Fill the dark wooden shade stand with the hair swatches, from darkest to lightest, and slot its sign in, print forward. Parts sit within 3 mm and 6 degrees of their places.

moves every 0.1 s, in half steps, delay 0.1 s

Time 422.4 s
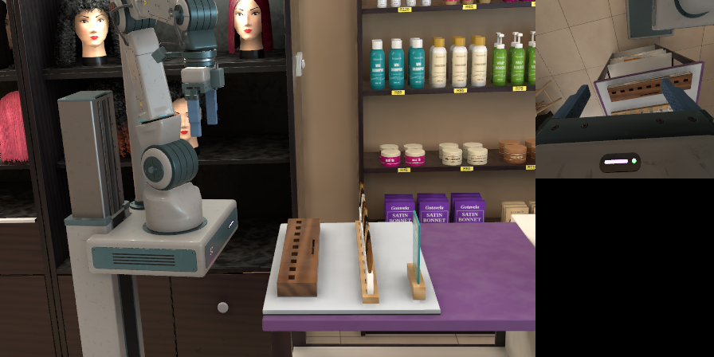C515 R466571609501600500520500598110e421512685

hold
R501502501
R517514508498500496500
R536528515498498490500
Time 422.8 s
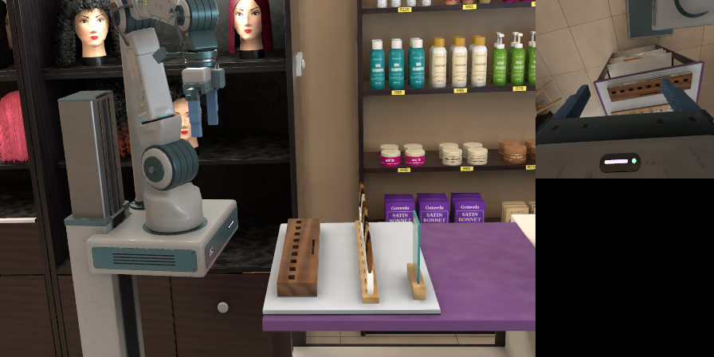C515 R467571609501600500520500598110e421512685

R556546522498496484500
R571558526498494476500
R579566530496492469500
R580568532495492465500
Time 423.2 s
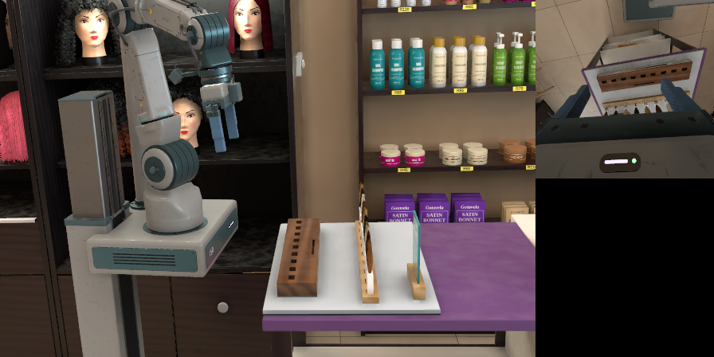C515 R479582614514599499517499599110e420512686

R580570532493492463500
R579570530495492465500
R573570528495494468500
R566566526496494472500
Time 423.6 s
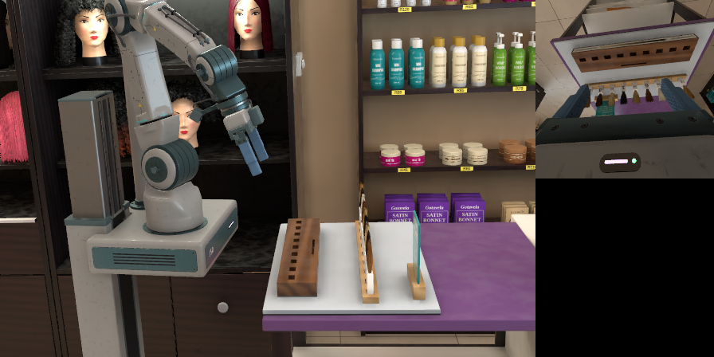C515 R496596621538593496511499599110e418512685

R552554521497496480500
R536540515498498487500
R519520507
R506506503500500497500
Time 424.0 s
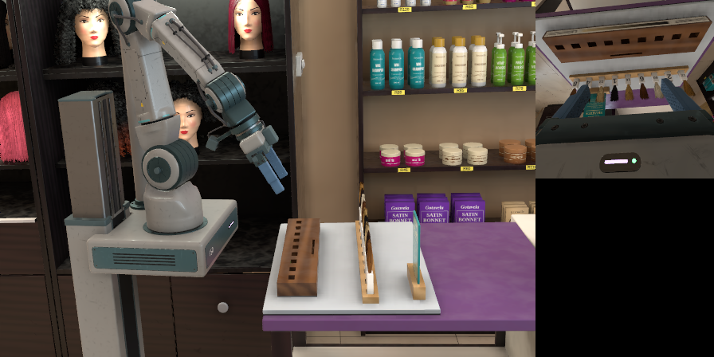C515 R505607625549587496509500600110e421512681

hold
hold
R511498497499494501460
R524498492497486503460
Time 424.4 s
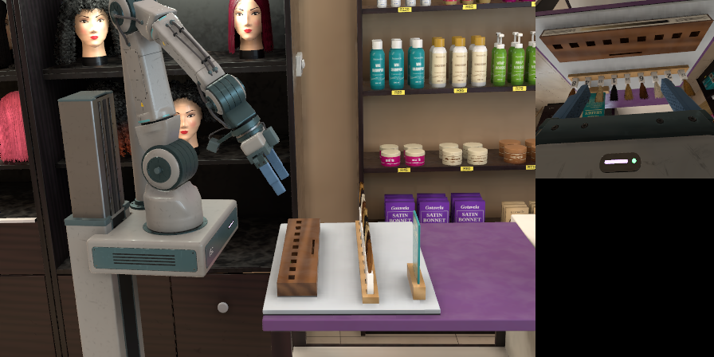C515 R506607625550587496509500600109e422512680

R539498488495476506460
R548498484492466509470
R552500483490458513500
R552502483489454514500
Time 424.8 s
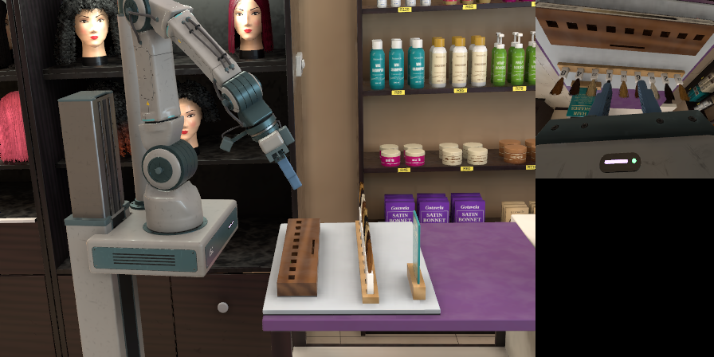C515 R514606622545589501488505599040e431511676

R552504483486450515500
R550504482485446516500
R550506482486442517500
R550508482486440517500
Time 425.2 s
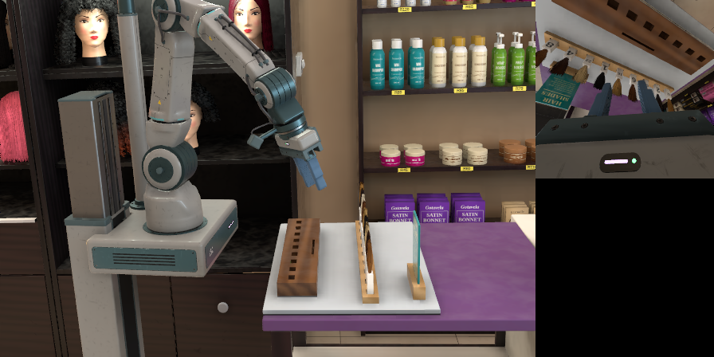C515 R525607619533594507452510587040e448512671

R549512480486442517500
R546514480485442516500
R547516479485444516500
R547518479486446515500
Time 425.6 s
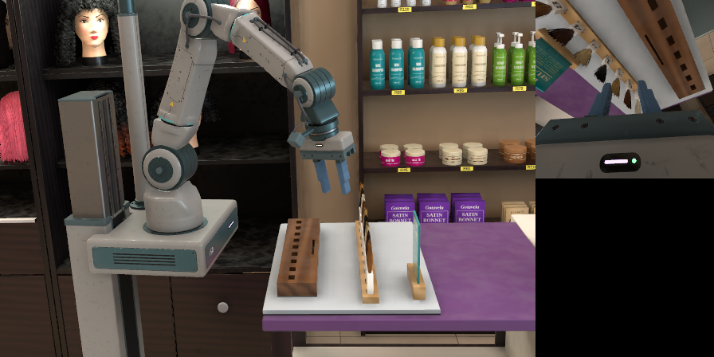C515 R535610615517598508419510557040e465516667

R546524480488450516500
R545528482489454514500
R539532485490460510500
R532532486492468509500
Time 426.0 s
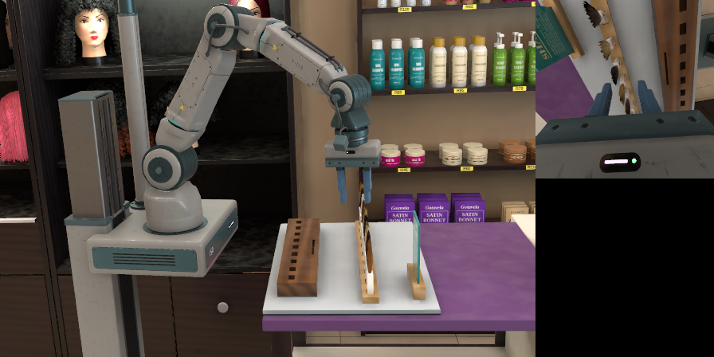C515 R545615611504600503403503524040e479523663

R519526488495478506500
R514520494497488503500
R504512498497494500500
hold
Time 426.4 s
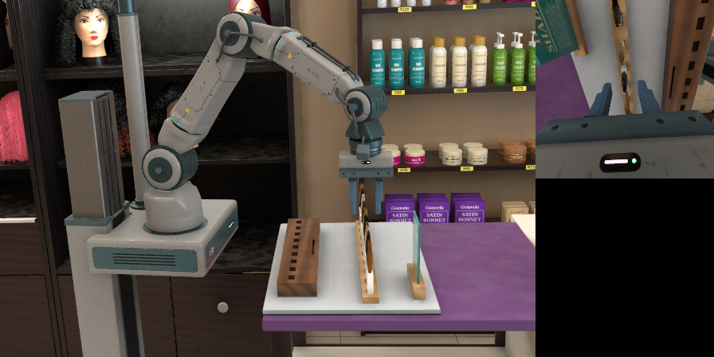C515 R549620609500600500401500510040e486528660

hold
hold
R501518501
R503540503
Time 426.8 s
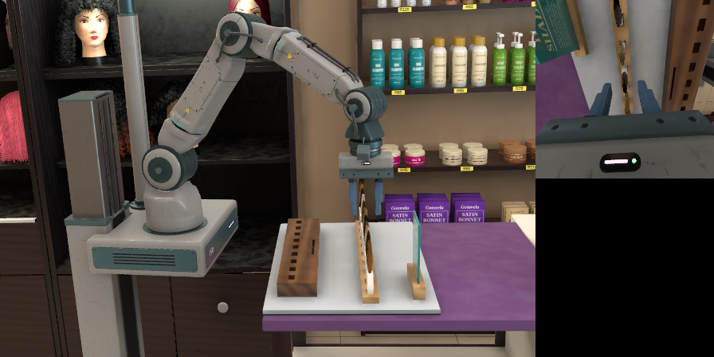C515 R549621609500600500400500510040e486527660

R503564503
R503576500
R500572500
R500562500
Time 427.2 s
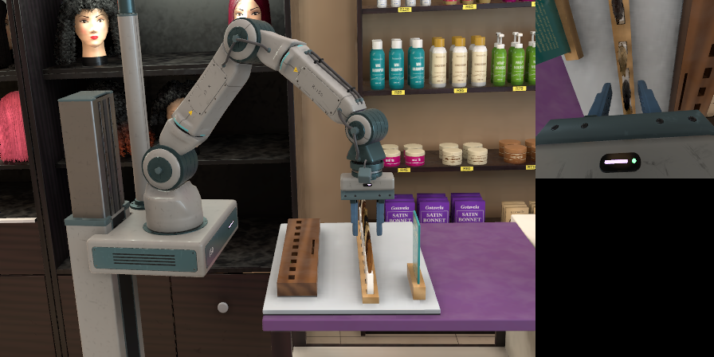C515 R549634609500600500400500510040e490531659

R500542500
R500526500
R500512500
hold
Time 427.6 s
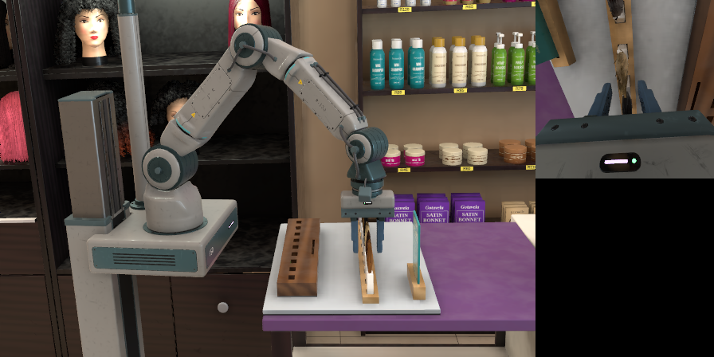C515 R549642609500600500400500510040e493534657

hold
hold
R500500500499500499460
hold
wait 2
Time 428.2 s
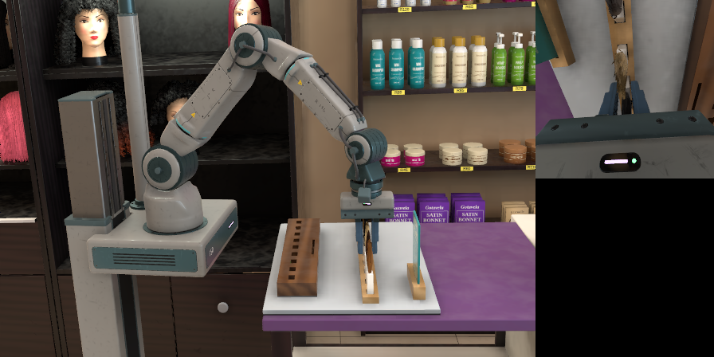C515 R549643609501600499400501510011e493534657

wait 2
R500488500e499496507
R499466501e489488512
R486452506e475476515
R466454512501500499500e459466517
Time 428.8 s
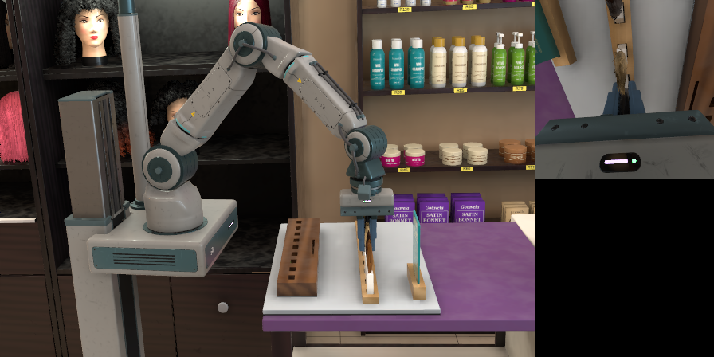C515 R549640609500600499400500510011e493533658

R447466527
R435478549
R434486567
R439490577
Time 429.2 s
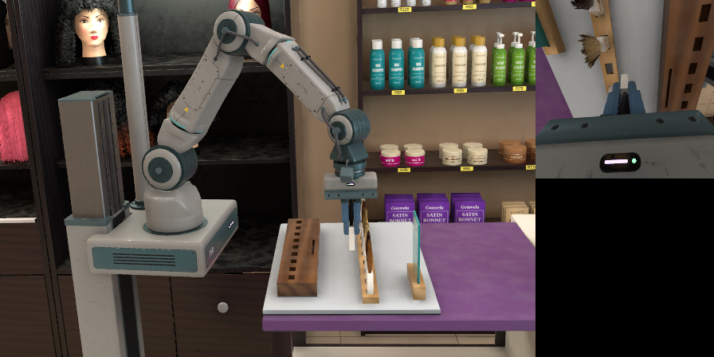C515 R540632615502600499400502510011e482525663

R447496582
R456498588
R462498593
R466500594
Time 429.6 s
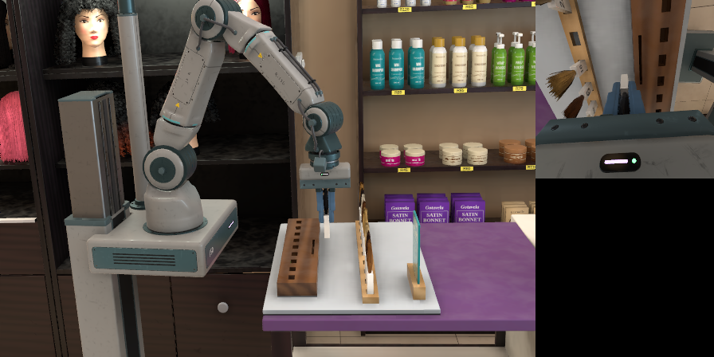C515 R528631632501600499401501510011e470518671

R469502594
R473504596
R474504591
R474506583
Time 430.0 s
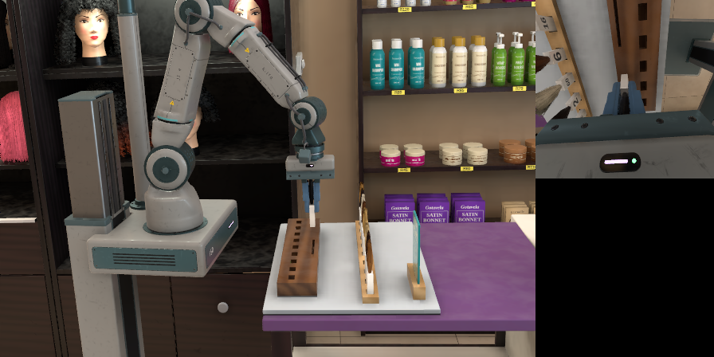C515 R521631652501600499400501510011e460514676

R475508567
R479512546
R487510526
hold
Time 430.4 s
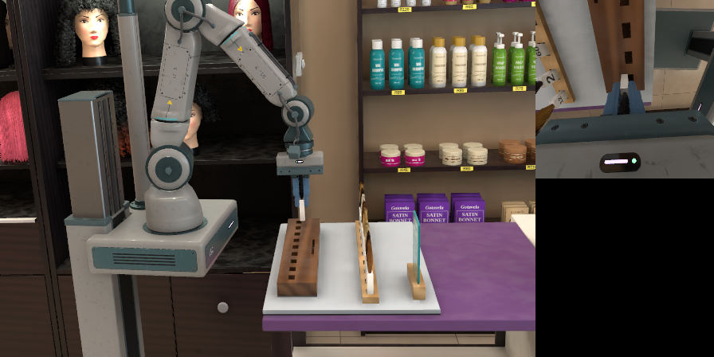C515 R516633666501600499400501510011e454512679

R499500501
R500500500
hold
R499498499
R493494496
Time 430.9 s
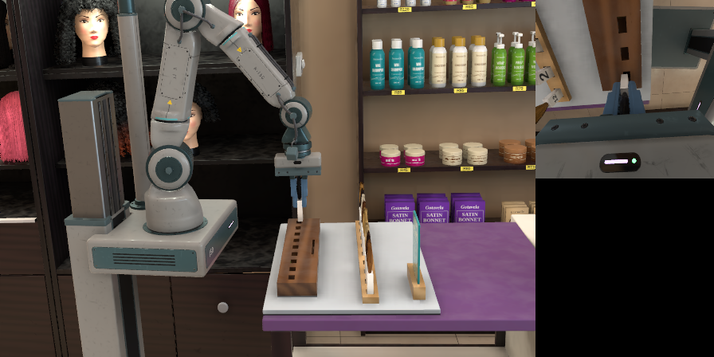C515 R515634668501600500400501510011e454512679

R490496496
R496500499
R500508500
R501514499
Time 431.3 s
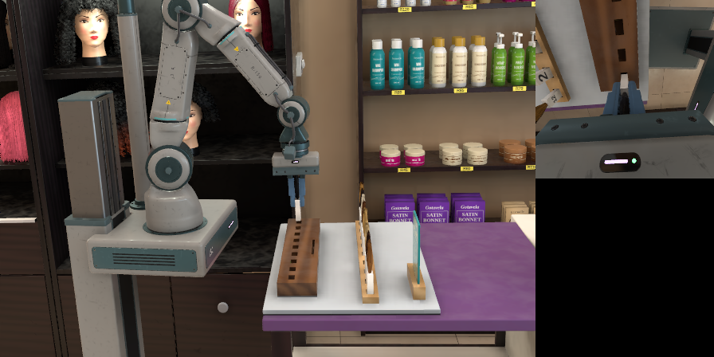C515 R514633667501600500400501510011e452512679

R500518500
R500520500
R500520500
R500516500
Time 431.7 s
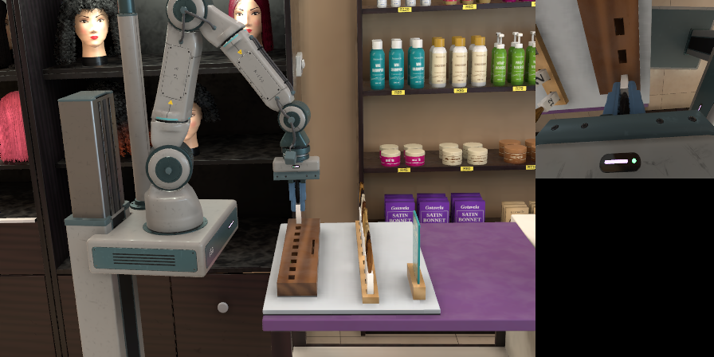C515 R514637667501600500400501510011e456513679

R500510500
hold
hold
hold
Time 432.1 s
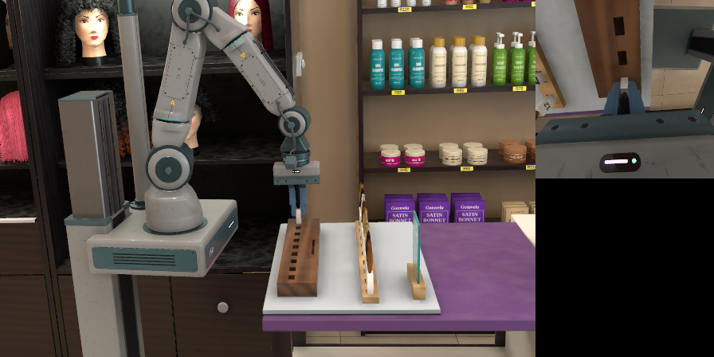C515 R514639667501600500400501510011e458513679

R500500500500500500533
hold
hold
hold
R499486499
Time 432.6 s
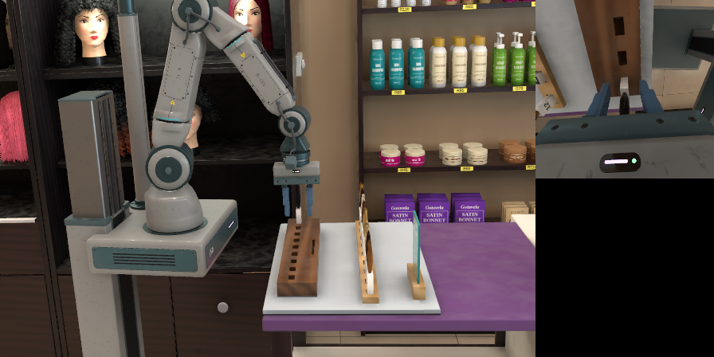C515 R514639667501600500400501510044e458513679

R499460499
R500432500
R500410500
R514406497
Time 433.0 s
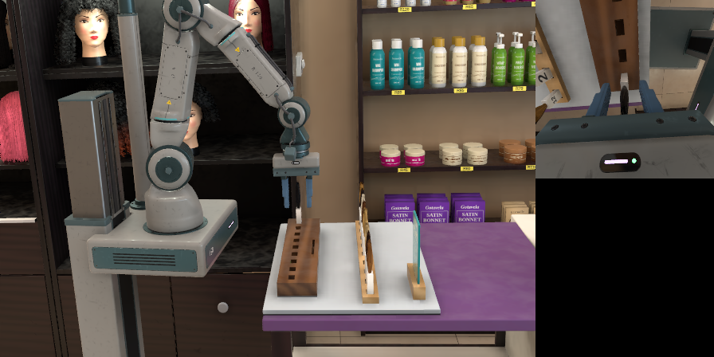C515 R514631667501600500400501510044e451512679

R538416492
R566442485
R590476480
R601500477
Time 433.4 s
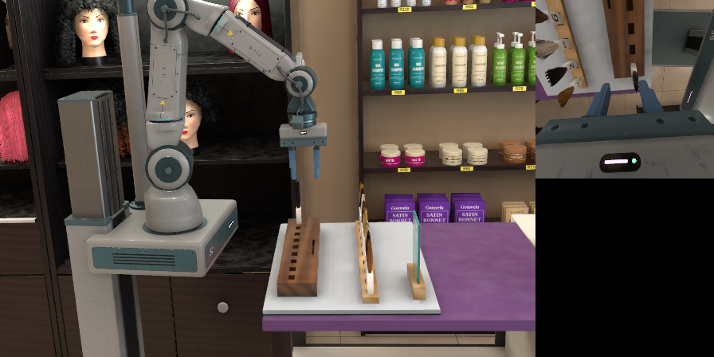C515 R521614665501600500400501510044e446511679

R604512477
R600522479e599530508
R596536480
R575558485
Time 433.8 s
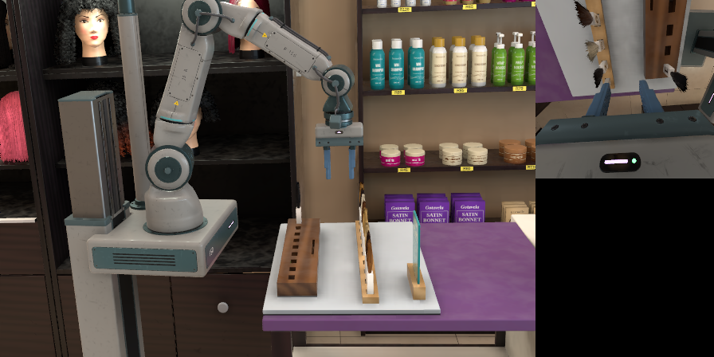C515 R542616661500600500400500510044e466516679

R542584490
R515594495
R503586500
R500568500
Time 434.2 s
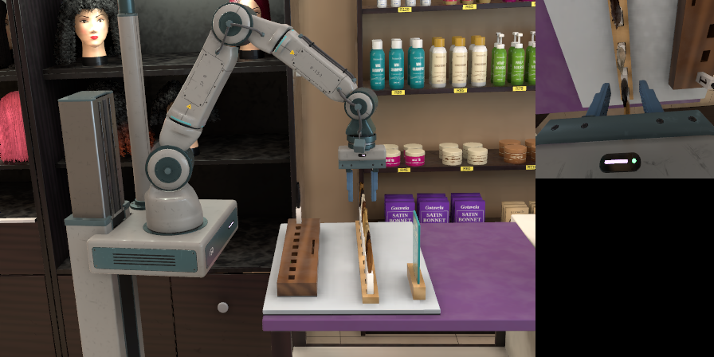C515 R553631659500600500400500510044e483523679

R499544499
R499524499
R499510501
hold
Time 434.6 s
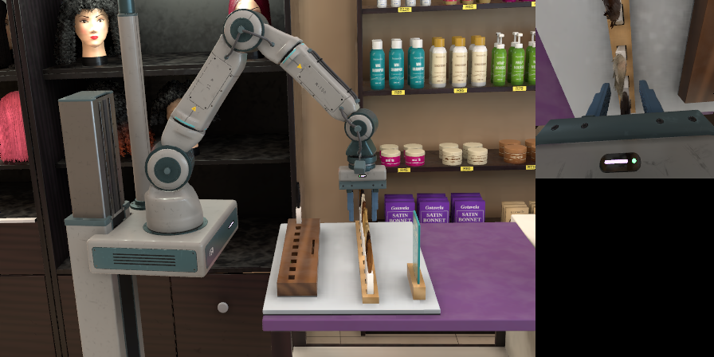C515 R553642659501600500400501510044e488527678

hold
hold
R500500500499500499460
R500500500499500499460
R500500500500500500468
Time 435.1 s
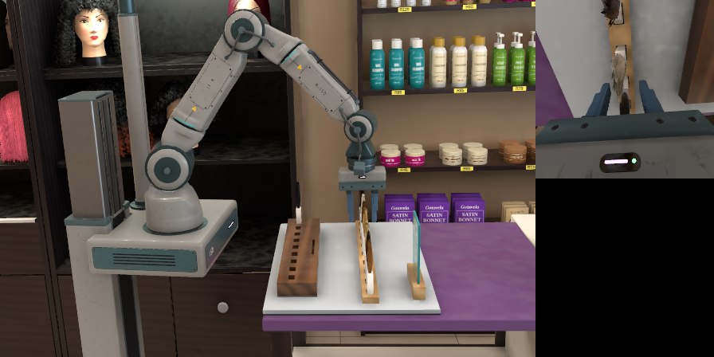C515 R553642659501600499400501510032e488527679

hold
R500486500
R500464500
R489452500
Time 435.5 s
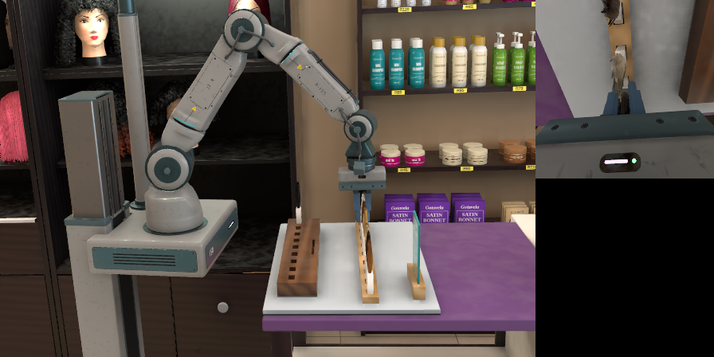C515 R553641659501600499400501510011e487526679

R466454501
R438464502
R414474498
R401486494
